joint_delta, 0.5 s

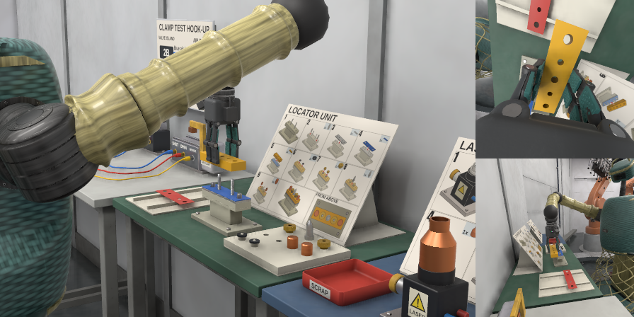R joints 115 13 67 92 115 73 -9, 726 126 151, 0 1 -100, 98 -17 0, 44. Torso joints 575. Camera -411 -1201 520, 65 73 -21, 74 -67 0

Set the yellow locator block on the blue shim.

R541602487644490490532492
